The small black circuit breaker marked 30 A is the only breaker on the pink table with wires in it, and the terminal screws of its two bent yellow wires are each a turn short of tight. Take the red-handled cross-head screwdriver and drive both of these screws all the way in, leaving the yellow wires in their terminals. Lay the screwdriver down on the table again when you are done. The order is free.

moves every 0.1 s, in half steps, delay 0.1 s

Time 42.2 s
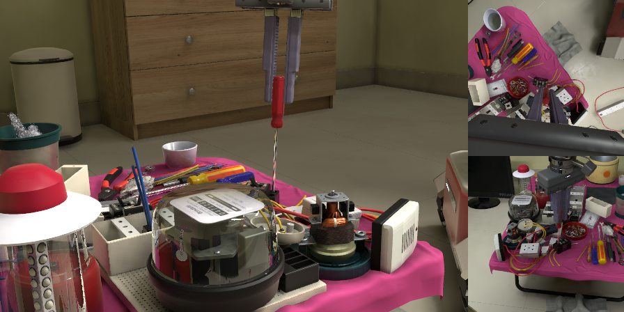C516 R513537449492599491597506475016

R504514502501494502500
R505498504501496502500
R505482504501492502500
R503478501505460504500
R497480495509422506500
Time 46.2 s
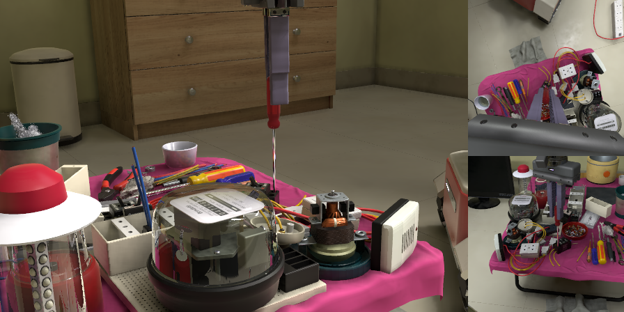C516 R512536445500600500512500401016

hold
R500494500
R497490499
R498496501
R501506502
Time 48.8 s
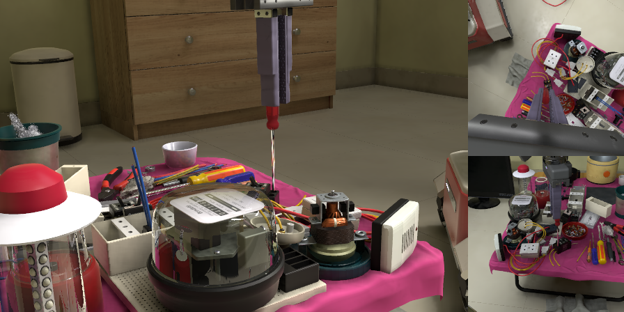C516 R511536444500600500438500421016

R504524499499580498500
R504524499500598500500
R504524499500600500500
R504524502498602501500
R504524502497602499500
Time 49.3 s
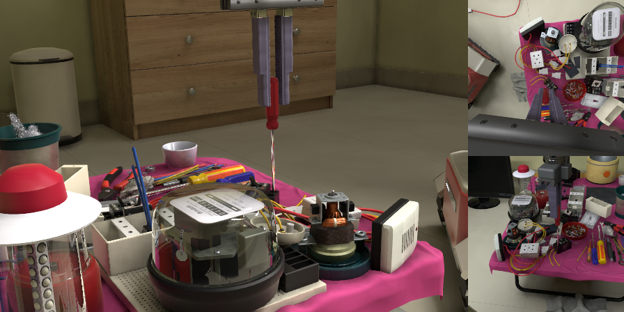C516 R510536443500600500402500479016

R504524502497602499500
R504524502499602498500
R505524504499590498500
R508524504497556499500
R509524503
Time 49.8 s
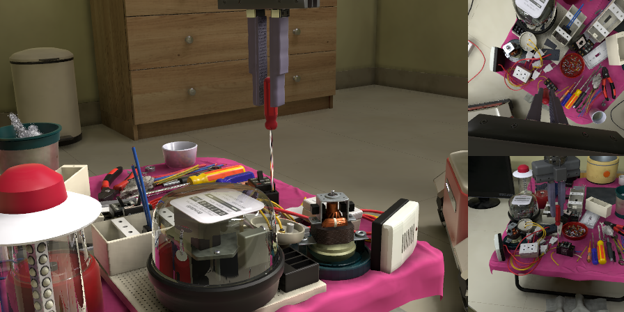C516 R509536443499600500419499558016

hold
hold
hold
hold
hold
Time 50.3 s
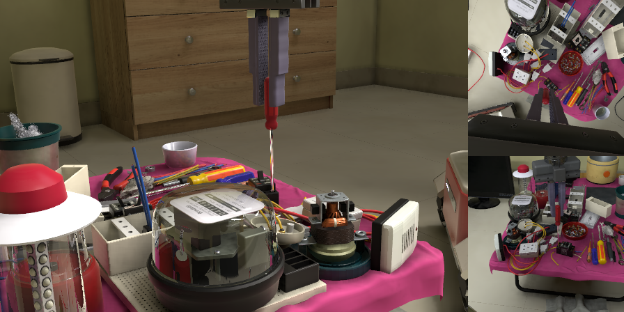C516 R509536443499600500421499561016

hold
hold
hold
hold
hold
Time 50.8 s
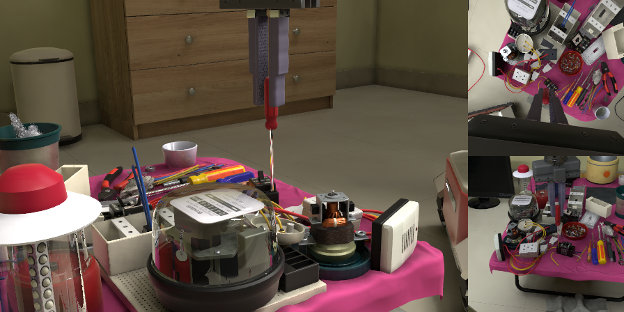C516 R509536443499600500421499561016

hold
hold
R509524503498496497500
R511524502498464497500
R513524501496428498500
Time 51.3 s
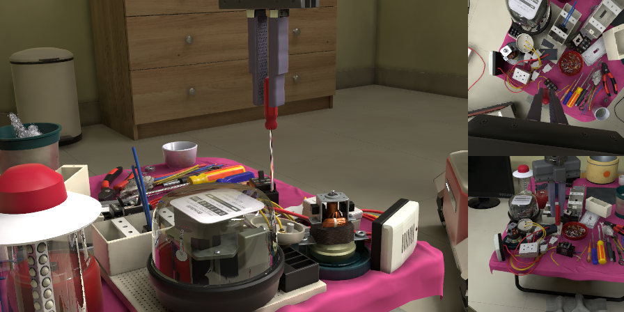C516 R508536443499600500418499558016

R513524501497434499500
hold
hold
hold
R511522502499458498500
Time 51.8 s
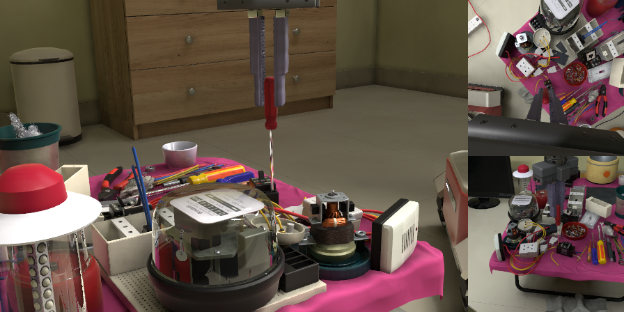C516 R509536443499600500404499526016

R511522502499418498500
R512520504499400498500
R513520505497398499500
R513520505497422499500
R511520505499462498500
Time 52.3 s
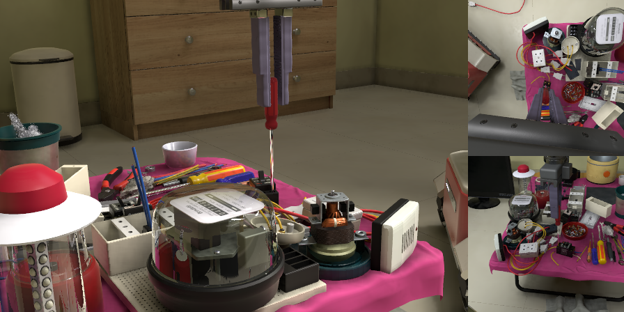C516 R510536443500600499410500457016

hold
R508520502499498498500
hold
hold
R509518503499474498500
R511516505499434498500
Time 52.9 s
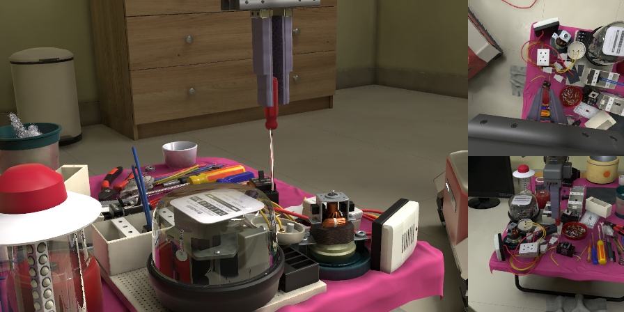C516 R510536443500600500415500448016

R510512508499406498500
R510510508499398498500
R508508509499398498500
R506506508500398500500
R503502508500412500500
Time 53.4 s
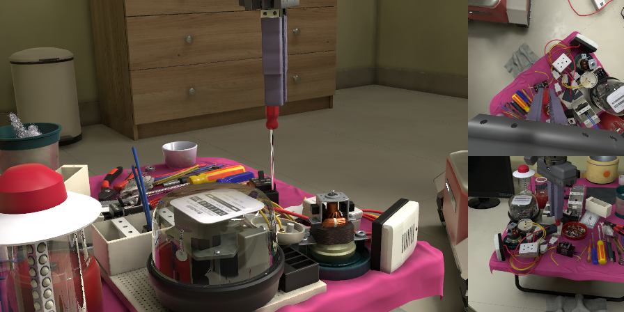C516 R511536444500600500481500402016

R501492504500448500500
R499486503500492500500
R498482497500542500500
R500488493500578500500
R500492493500596500500
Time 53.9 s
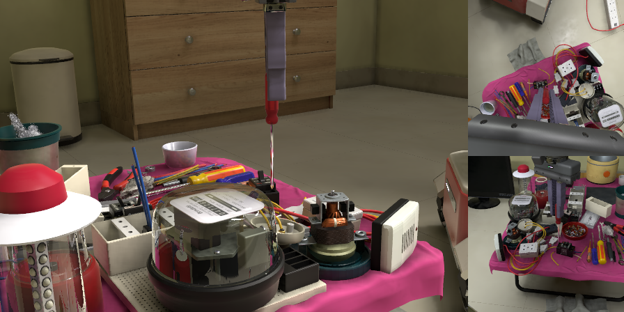C516 R511534445500600500491500400016

R498496494500600500500
R495496493500600500500
R497496495503600501500
R497498495503602501500
R495498496500602500500
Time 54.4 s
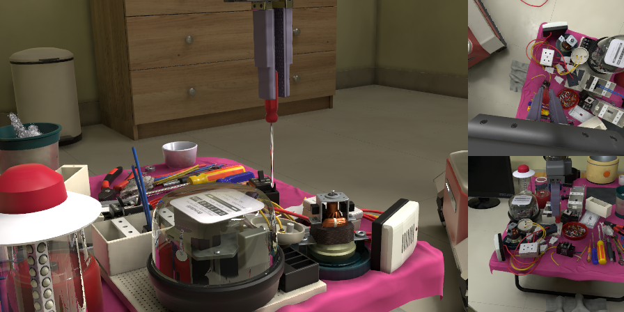C516 R510534443500600500417500444016

R493498497500602500500
R493496500500602500500
R493496500501600502500
R494496502501600502500
R494498502500602500500
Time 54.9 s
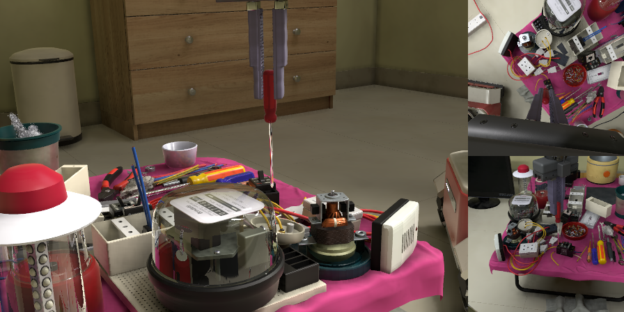C516 R509534443500600500405500531016

R495498503500602500500
R496498505500602500500
R496496505500602500500
R497498507500602500500
R498498508502600499500
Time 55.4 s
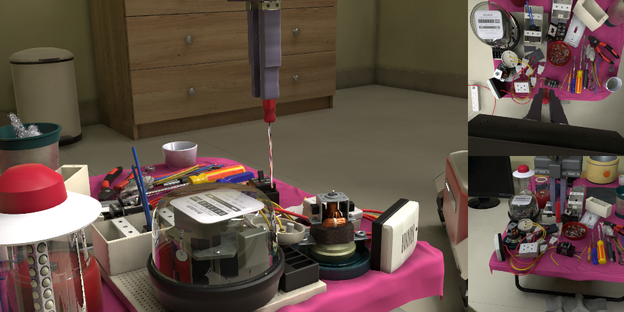C516 R507534444500600500467500594016

R500498507502600499500
R500496507500602500500
R502496506501602502500
R503496505501602502500
R506498505500600500500
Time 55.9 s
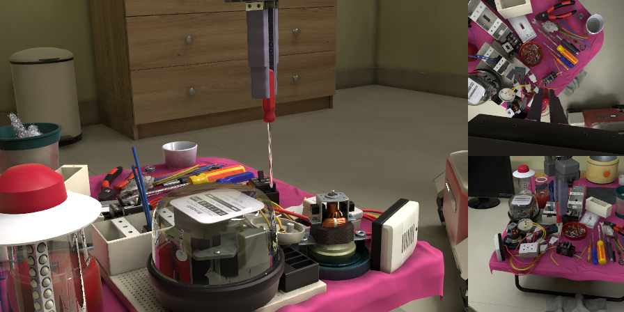C516 R507534446500600500553500585016

R506496505500600500500
R506498505500602500500
R506500501501602502500
R506500501500572500500
R503498501500532500500
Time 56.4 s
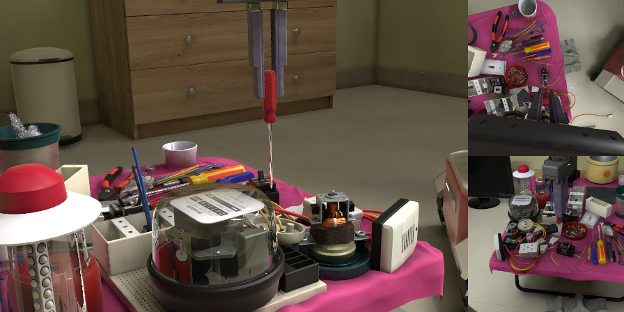C516 R509534447500600500599500511016

R500496500500508500500
R500498500
hold
R501506502
R504514502
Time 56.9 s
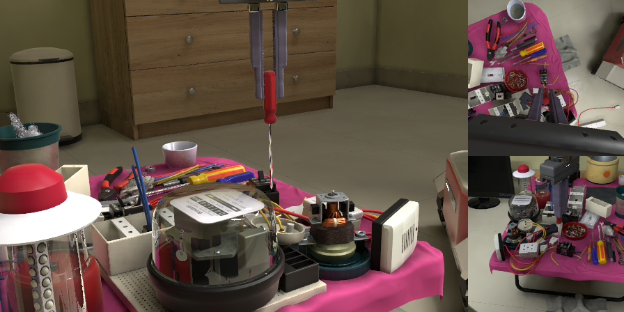C516 R509534447500600500600500504016

R504514502
R501506502
hold
hold
R501496502
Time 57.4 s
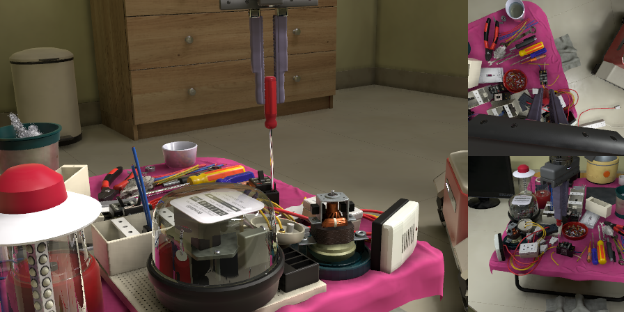C516 R509536447500600500600500504016

R501490502
R501496502
R500506500
R500508500
hold
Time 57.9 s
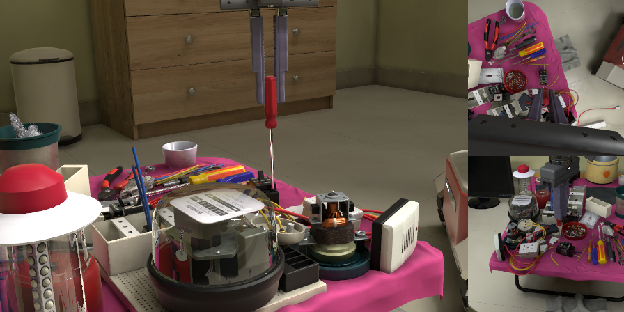C516 R509536447500600500600500504016

hold
R502498499
R501496497
R501500497
R500504500
R501504502
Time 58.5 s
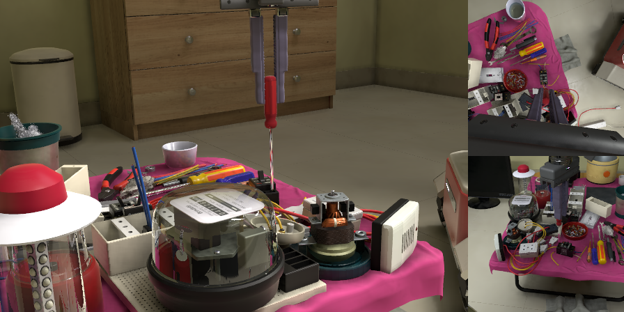C516 R509536447500600500600500504016

hold
R503504501
hold
hold
R501500502
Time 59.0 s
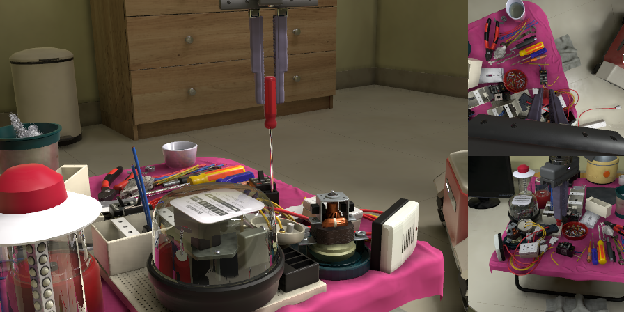C516 R509536447500600500600500504016

R501496502
R501500502
R501504502502494499500
R500506500500460500500
R497506499500424500500
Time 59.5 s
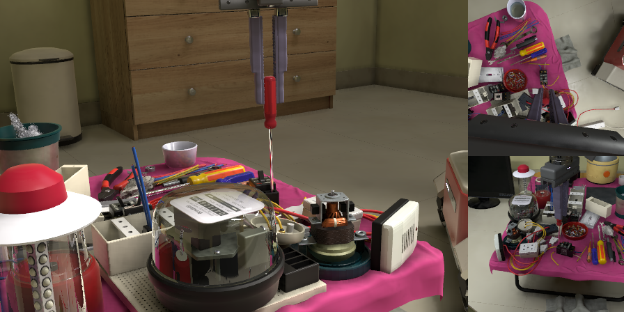C516 R509536447500600500600500509016

R496506498500404500500
R498506497500398500500
R498506497500398500500
R498506494500398500500
R498506494498398501500
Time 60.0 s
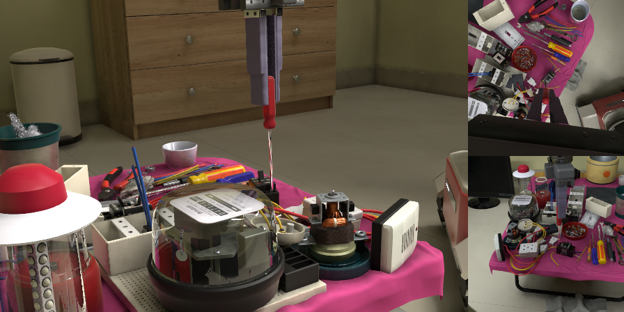C516 R508536446500600500559500581016

R501506494498398501500
R503506493498398501500
R504506492500398500500
R504506492500398500500
R505506494498398501500
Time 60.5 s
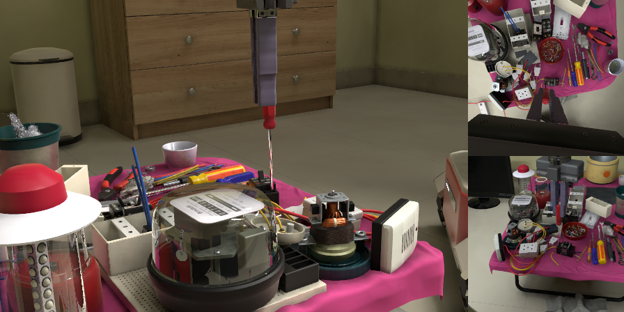C516 R507536445500600500473500596016

R508506494498396501500
R508506494500396500500
R508506494500398500500
R511506498497398499500
R510506500497398499500
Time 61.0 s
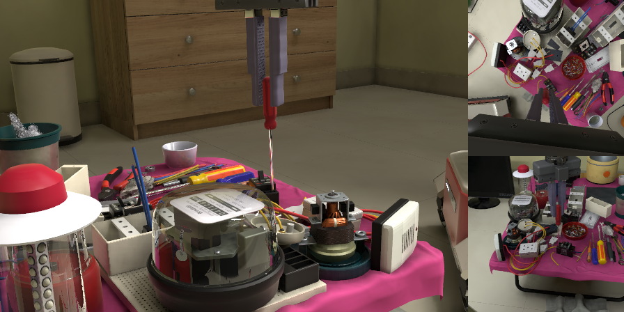C516 R509536443500600500408500539016

R510506500499398498500
R510506500500398500500
R511506502498398501500
R511506505497398499500
R509506506499398498500
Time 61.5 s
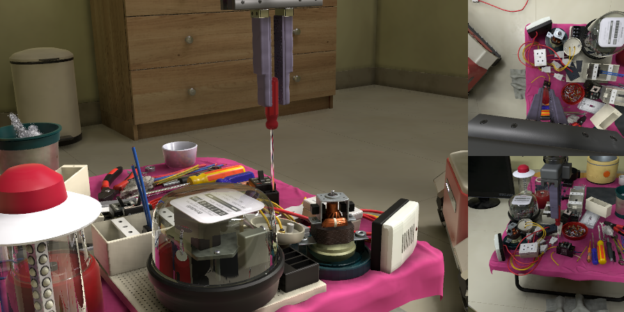C516 R510536443500600500413500451016

R507506507499398498500
R507506507500398500500
R506506508500398500500
R506506508500398500500
R503500508499422498500
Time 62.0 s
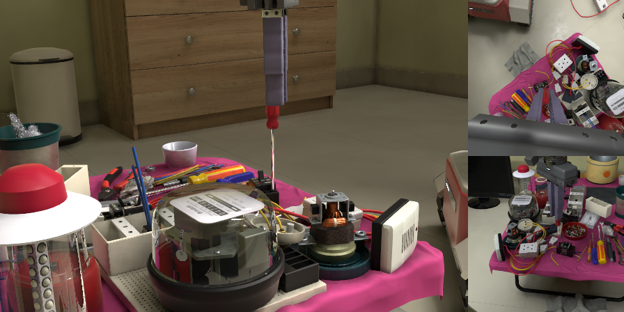C516 R511536445500600500484500401016

R502490503500462500500
R502484499502514499500
R498484494500560500500
R498490494500588500500
R497494492501598502500
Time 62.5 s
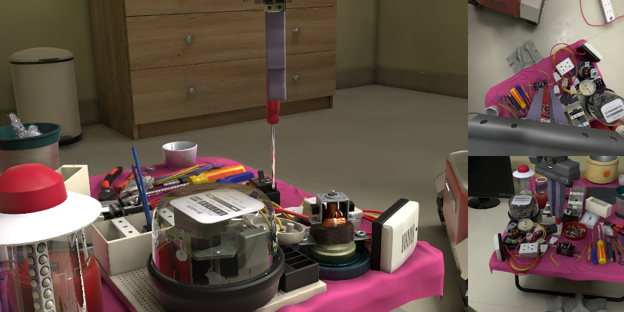C516 R512534445500600500482500402016

R497496492503598501500
R495496493500598500500
R495496496500598500500
R495498496500598500500
R495498496502598499500
